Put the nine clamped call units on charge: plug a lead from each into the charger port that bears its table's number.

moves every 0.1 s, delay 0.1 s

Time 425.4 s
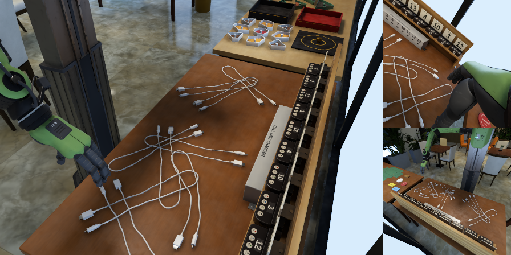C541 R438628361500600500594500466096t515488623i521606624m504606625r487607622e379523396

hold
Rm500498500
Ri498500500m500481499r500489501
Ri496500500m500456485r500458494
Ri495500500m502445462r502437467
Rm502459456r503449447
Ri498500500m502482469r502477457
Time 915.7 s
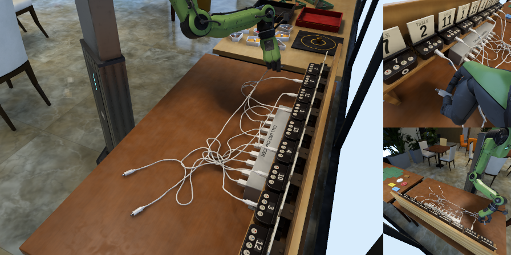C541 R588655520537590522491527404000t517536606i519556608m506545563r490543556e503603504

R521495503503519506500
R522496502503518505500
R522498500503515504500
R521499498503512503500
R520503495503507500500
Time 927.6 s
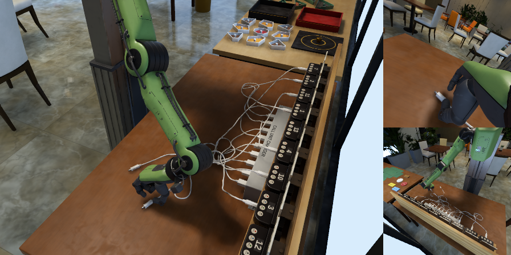C541 R469681376485598486413493548011t518528606i518565608m506543574r490540566e471593422

R500510500497502497500
R500510501497499497500
R500507501
hold
R500500500
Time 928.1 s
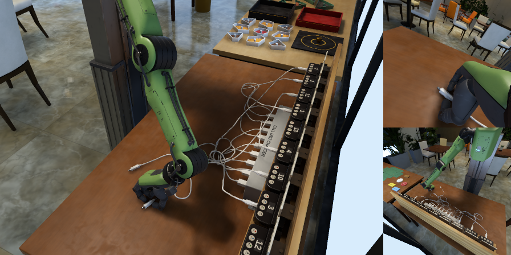C541 R469686376489598482414500551011t518528606i518565608m506543574r490540566e475590420

hold
hold
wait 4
Rt500505500i500495500
hold
Ri501495500
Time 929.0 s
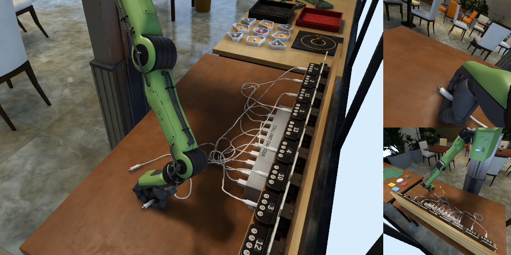C541 R469686376489598482414500551010t518529606i518564608m506543574r490540566e475590420

Rt500502500i501495500
Ri501495500
Rt500502500i500495500
Rt500501499i500497498
Rt501509495i502491494m500500497r500500497
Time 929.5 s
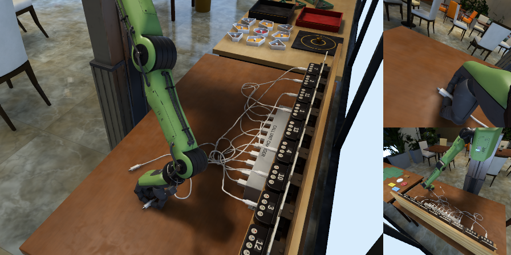C541 R469686376489598482414500551002t518533607i519558608m506543574r490540566e475590420

Rt502516490i503486489
Rt502517490i503485490m500500497r500500497
Rt503518491i503483490m500500497r500500497
Rm500500497r500500497
Rm500500497r500500497
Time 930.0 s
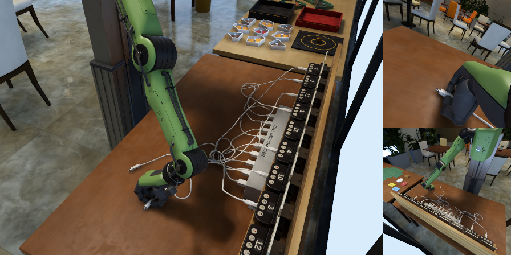C541 R469686376489598482414500551000t517535605i519556607m507543571r490540563e475590420

Rt503517490m500500497r500500497
hold
Ri504484488m500500497r500501497
hold
hold
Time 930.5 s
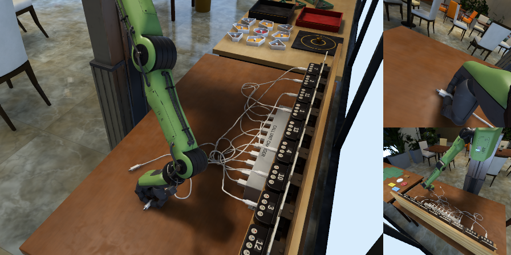C541 R469686376489598482414500551000t517535606i519555608m507543566r490541558e475590420

R500492500502502502500m500501498r500501499
R502483499504504503500
R506472496506504504500
R512466495508502504500
R521463491509496501500
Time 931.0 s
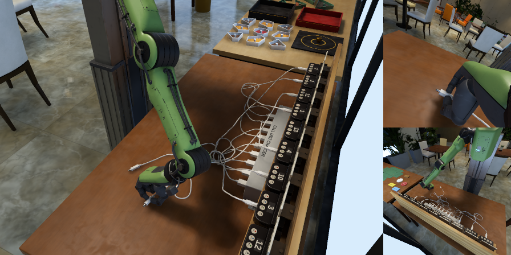C541 R470679376485598488416494554000t517535606i519555608m507544563r490542556e477586418

R529464488509491497500
R533467487508488494500
R535470487506486492500
R534473487504485491500
R532475488502484490500
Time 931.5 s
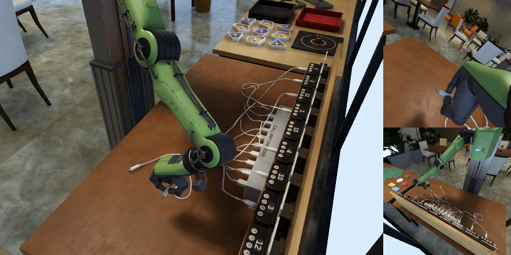C541 R485662370492600500408493539000t517535606i519555608m507544563r490542556e478584416

R529477489501485491500
R525480490501487492500
R516488494500492495500
hold
R501500500
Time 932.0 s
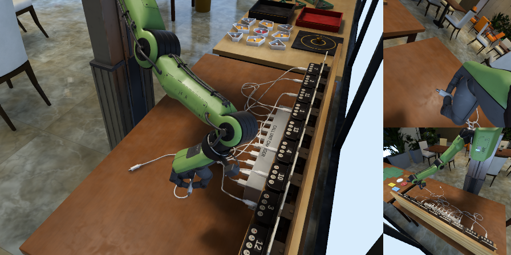C541 R499651364507600502402506517000t517535606i519555608m507544563r490542556e478584416

R500500499500500500500
hold
R500500500
B500500501
B497500508
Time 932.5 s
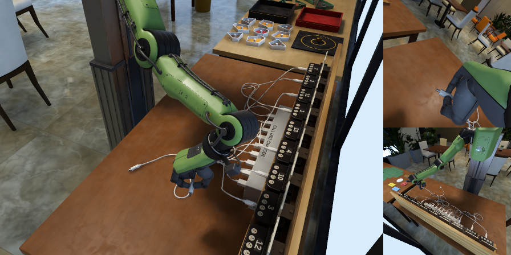C541 R499651364507600502402507516000t517535606i519555608m507544563r490542556e478584416

B492500521
B485500537
R500498502 B480499551
B475499562
R501499502500499500500 B472498570
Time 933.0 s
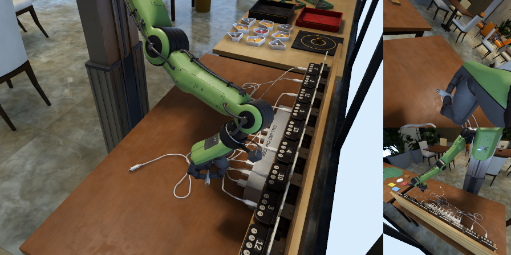C541 R509651372507600503400506507000t517535606i519555608m507544563r490542556e483584422

B471498574
B471498574
B472498570
B474498565
B478499555
